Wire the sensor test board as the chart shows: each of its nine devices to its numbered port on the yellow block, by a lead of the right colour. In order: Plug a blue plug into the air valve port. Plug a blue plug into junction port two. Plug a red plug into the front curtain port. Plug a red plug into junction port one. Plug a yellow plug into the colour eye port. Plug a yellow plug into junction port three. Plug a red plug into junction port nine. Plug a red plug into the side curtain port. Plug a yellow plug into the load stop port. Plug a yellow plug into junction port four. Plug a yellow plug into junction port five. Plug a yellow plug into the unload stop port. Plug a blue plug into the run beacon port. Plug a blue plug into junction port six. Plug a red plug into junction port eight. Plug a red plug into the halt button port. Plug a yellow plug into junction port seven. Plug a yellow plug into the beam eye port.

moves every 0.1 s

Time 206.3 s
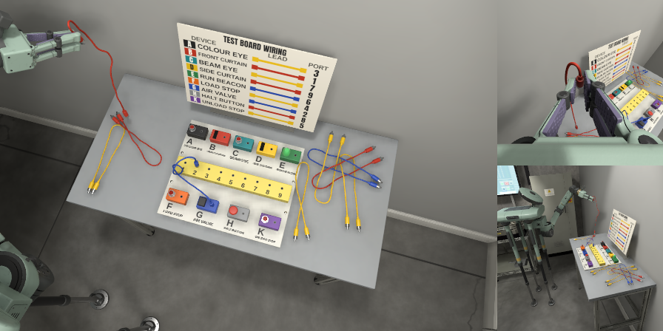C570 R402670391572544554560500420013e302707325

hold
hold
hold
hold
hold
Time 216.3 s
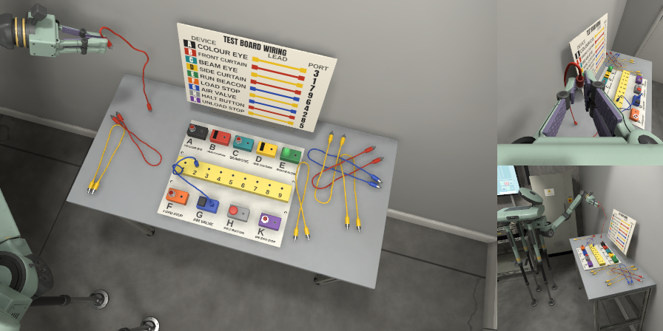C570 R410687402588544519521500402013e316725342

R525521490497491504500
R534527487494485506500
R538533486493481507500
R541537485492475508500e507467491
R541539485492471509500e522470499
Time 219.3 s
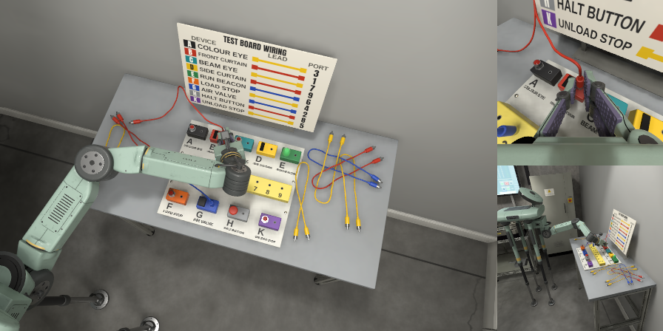C570 R482770375482560578597499523013e404726337

R500504500
hold
hold
R500505500499499502500
R500508499499500503500
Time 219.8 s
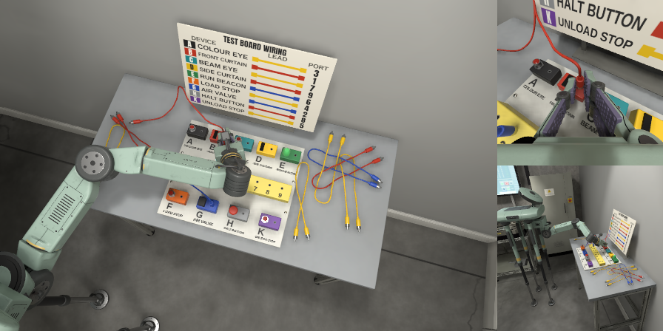C570 R482770375481559578597500524013e404727336

R500511499499500503500
R500513500
R500512501
hold
R499504501
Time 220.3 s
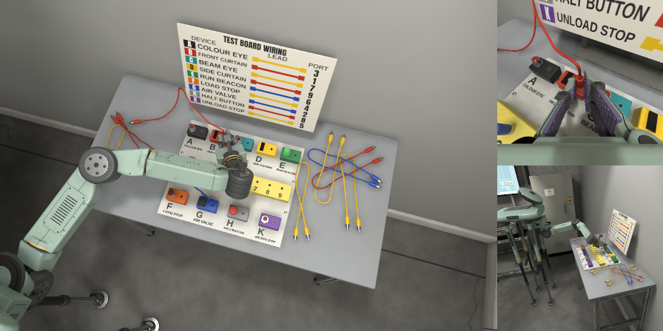C570 R482772374480558579597502524013e405728336

R499501501
R499499501
R499497501
hold
hold
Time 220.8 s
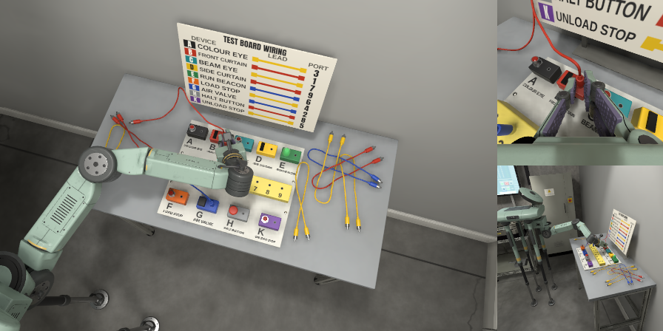C570 R482772374480560577597502523013e405728336

R499500500
R499504500
hold
hold
R500502500
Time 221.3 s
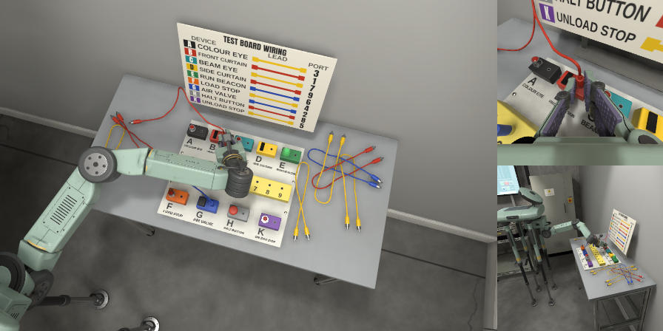C570 R482772374480559578597502524013e405728336

R500500500
R499499500
hold
hold
R500499500500500500510
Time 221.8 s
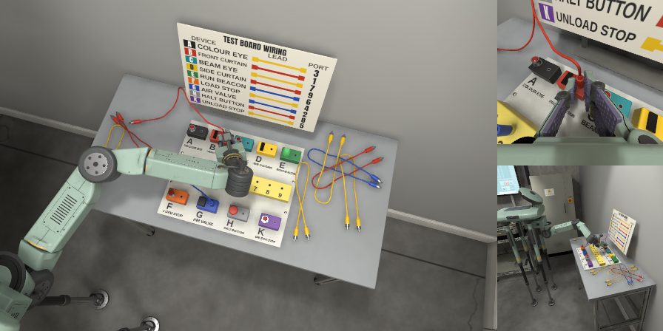C570 R482772375480560578597502524013e405728336

R500499500500500500506
R500500499
R500501499
R501497495
R503490488
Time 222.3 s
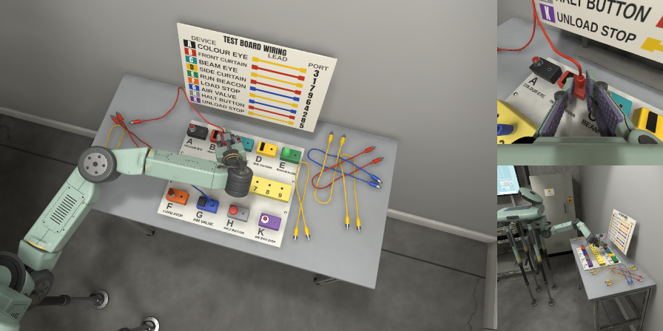C570 R482772374480560578597502524019e405727336

R503478482500501502500
R499466481499502504500
R488460491497506509505
R472460507495512516500
R459469521491516522500
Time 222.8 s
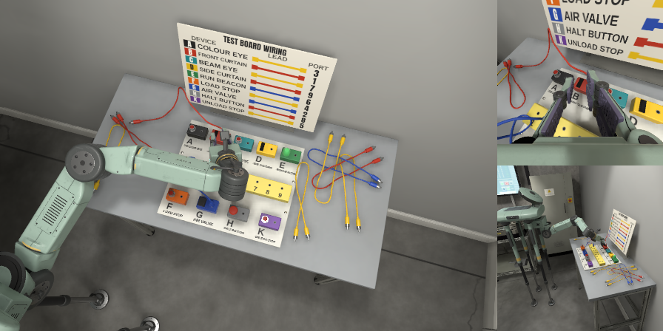C570 R477754369480560577598517513024e400716335

R450484527487518526500
R446495529483520528500
R447500529479520529500
R450502527476519527500
R454505524473519525500
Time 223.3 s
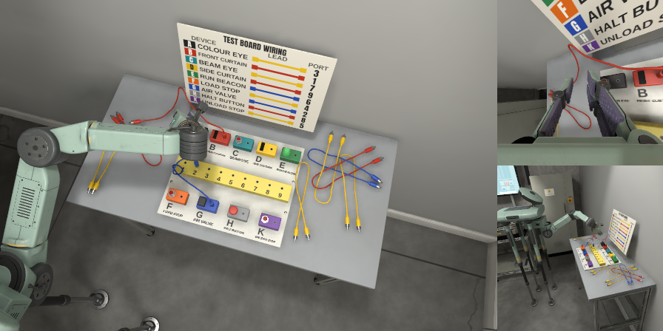C570 R449750384473572564574558466024e376708342

R455507522469519522500
R458509521467517519500e484512508
R459512520466516516500e491517509
R459515520464516512500e496517508
R459518518463515509500e502511504
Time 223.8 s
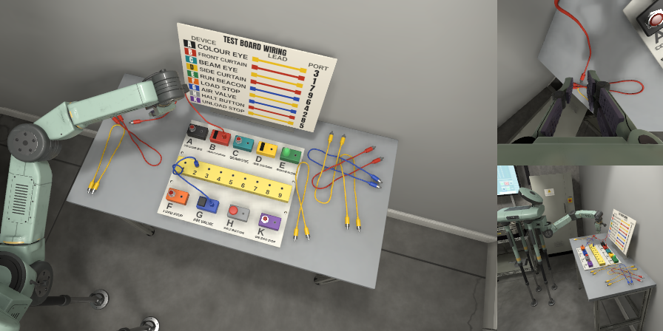C570 R426756395461589522535537414024e368714346

R460524515463513506500e512504500
R466527511466511503500e519503498
R474528506472508500500e522507498
R482527503480505499500e519510499
R488522501487504499500e513510501
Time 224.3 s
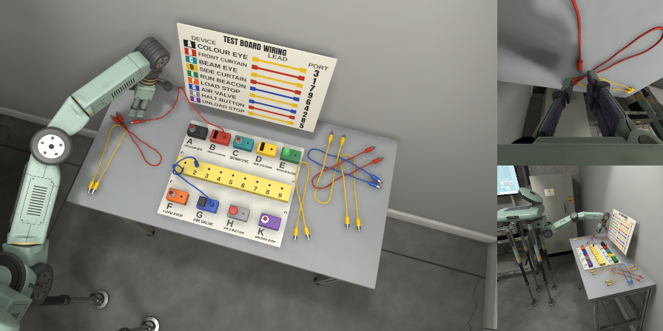C570 R409770401457587477517483403024e377718346

R493514500492502499500e507507500
R497506500
hold
hold
hold
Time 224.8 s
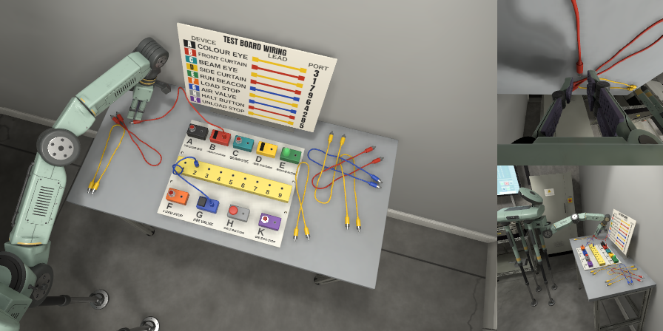C570 R407774401457586472515476404024e379720346

R501507498500501500500
R501513497
R501516496
R501515496
R501513497
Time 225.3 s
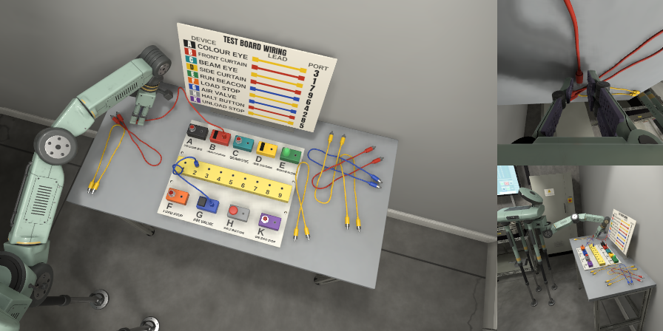C570 R408781399457586472514476404024e376720347

R501511498
hold
hold
R500502500500500500496
hold
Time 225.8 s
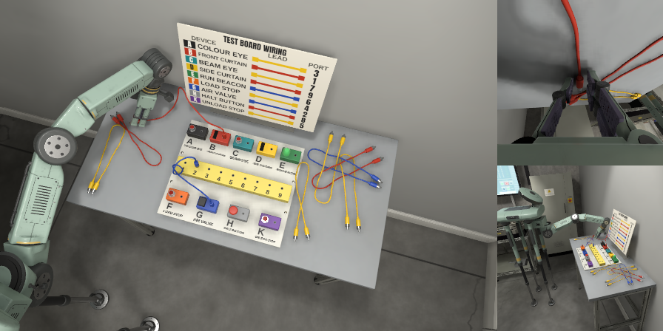C570 R408783399457586472514476404022e376721347

hold
hold
R500501500500500500488
hold
hold
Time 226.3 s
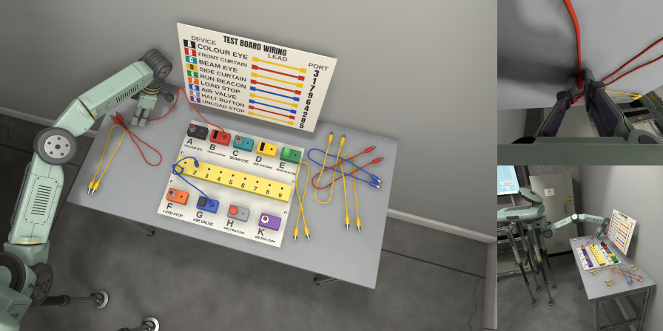C570 R408783399457586472514476404014e376721347

hold
hold
R500500500500500500495
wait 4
R500490501
R502479501501499499500
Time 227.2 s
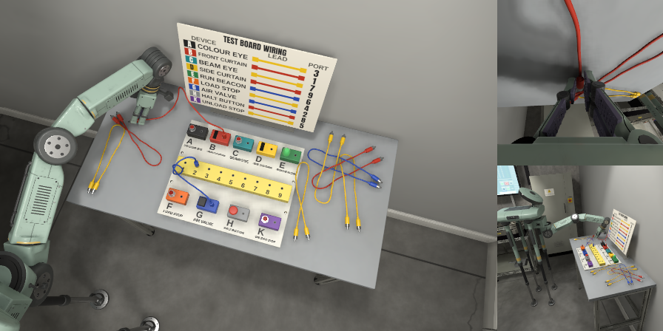C570 R408780399457586472514476404013e376721347

R508470494508496497500
R514464486516493495500e471460489
R519459480524489492500e456456486
R522461476529486489500e449464485
R524466474530484485500e448478489
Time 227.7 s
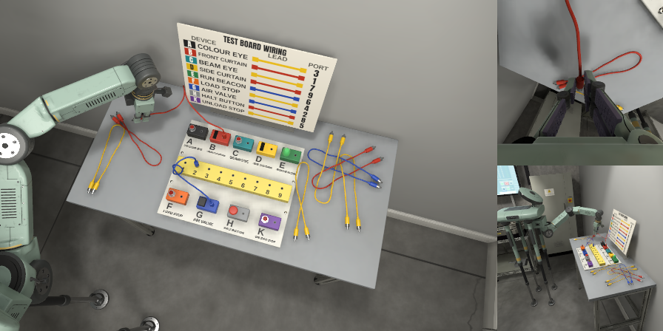C570 R417761389473596504532513406013e359702341

R525469474530483481500e452490492
R524475474527483479500e459502497
R526482472526483477500e468514504
R527488470525484475500e477526512
R528493469523485474500e489536518
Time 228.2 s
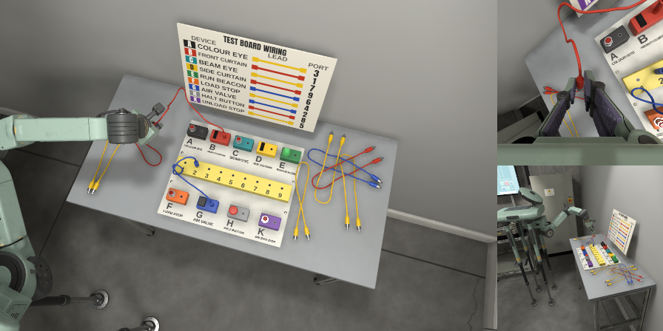C570 R431749373506587549569533435013e339705342

R530496468521486471500e500532516
R533501465521488469500e509517509
R531510465518490471500e517507506
R528520466515493472500
R519528477510496479500
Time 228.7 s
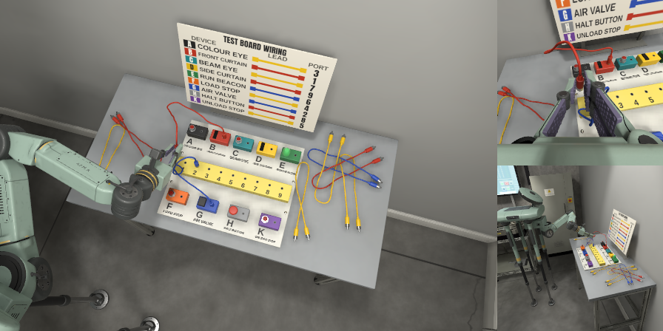C570 R447754355533553578590506458013e345715347

R510532489505498487500
R504528496502499493500
R500521499
R499511500
hold
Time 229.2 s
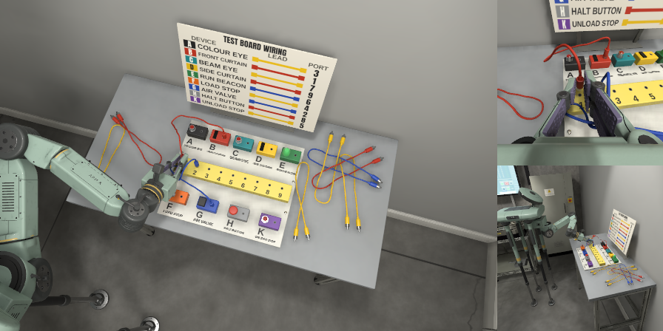C570 R449766353536548580591499459013e350721350

hold
hold
hold
hold
hold
R500505500501500500500
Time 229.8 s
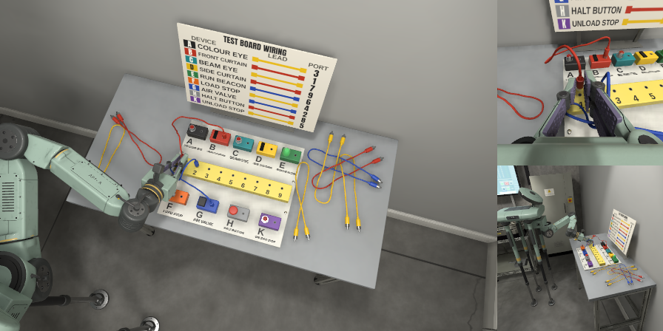C570 R449765353536548580591499459013e350721350

R500509499502500501500
R500509499502500501500
R500507499
R500507500
R500507500
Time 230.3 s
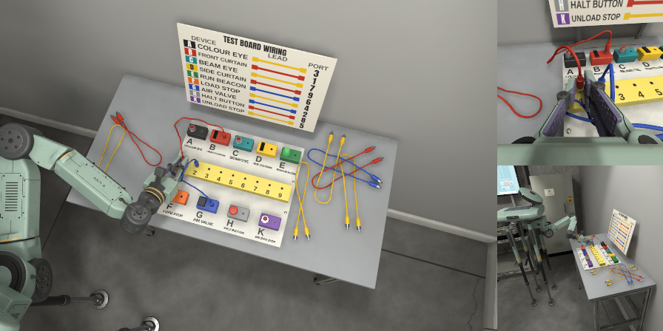C570 R449769353536547581591500459013e352723351

hold
hold
hold
R500506500501500500500
R500510500502500500500
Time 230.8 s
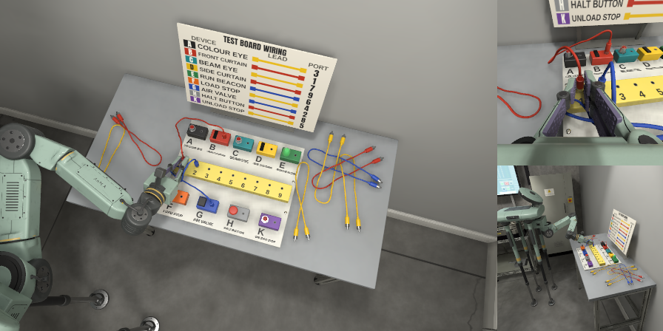C570 R449770353536545582591500460013e353723351

R500512500
R500514500499500501500
hold
hold
R500505500
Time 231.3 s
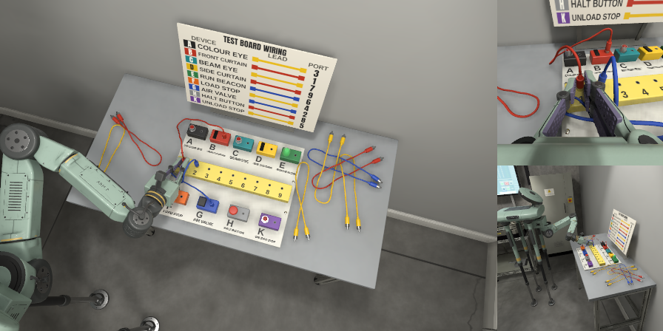C570 R449773353536542583592500460013e354725351

R500502500
R500499500
R500498500
hold
R500498500
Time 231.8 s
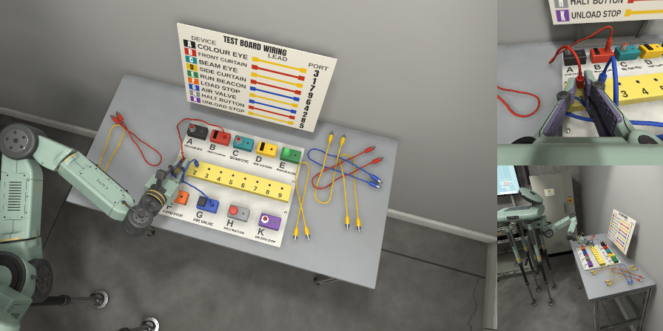C570 R449772353536544582591501459013e353724351

hold
hold
R500501500
R500504500
R500505500e503497499
Re502498499
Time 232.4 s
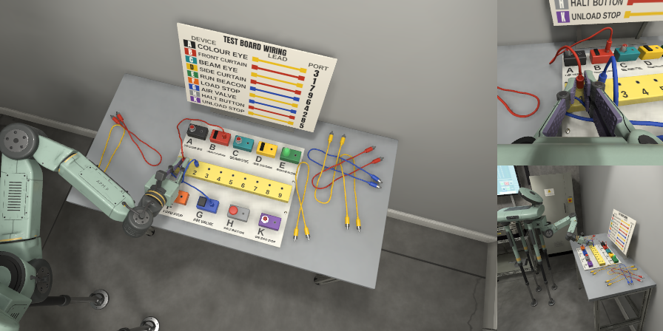C570 R449773353536543583591501460013e354724351

R500502500
R500500500
hold
hold
R500500500500500500510
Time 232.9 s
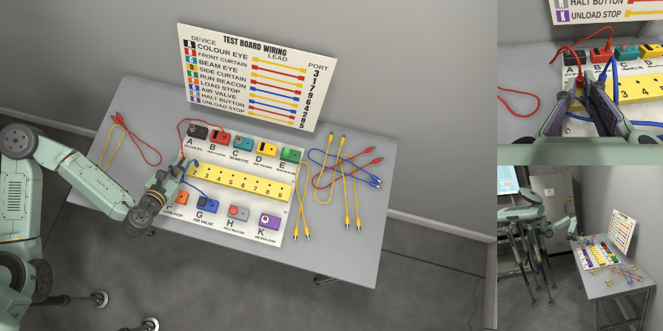C570 R449772353536544582591501460013e354723351

R500500500500500500506
hold
hold
R497497496
R494493488
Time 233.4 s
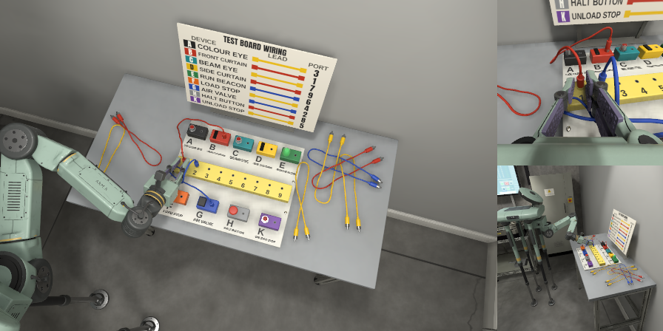C570 R448772351536544582591501460019e354723351

R492483480
R490470475
R491462478
R494459485
R497465492
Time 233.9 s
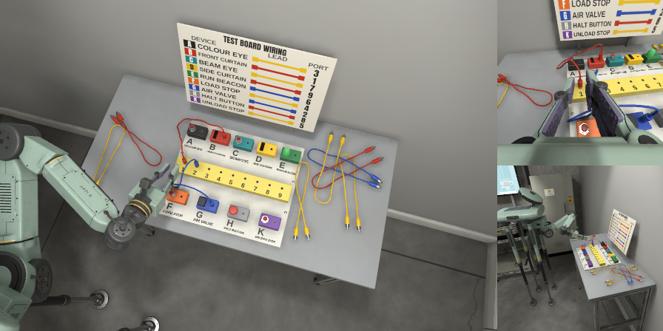C570 R443754341536544582591501459019e353716348

R498474496
R499483498
R500493499
hold
hold
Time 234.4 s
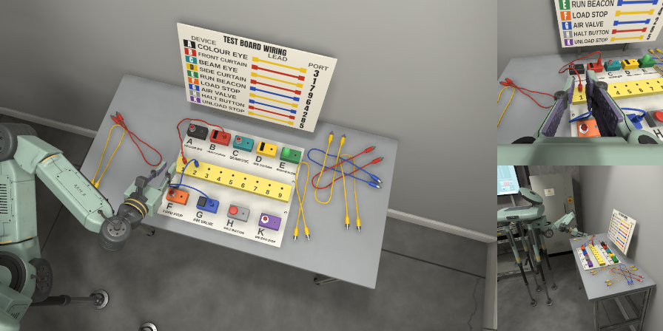C570 R443748340536544582591501459019e352713347

B497500500
B488497500
B480494500
R500498498 B481494500
hold
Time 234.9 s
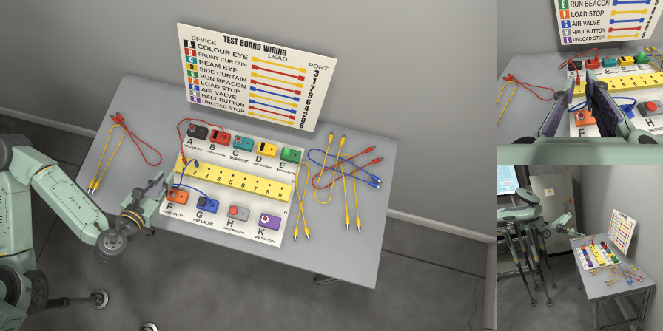C570 R442747332536544582591501459019e351713340

hold
hold
hold
hold
hold
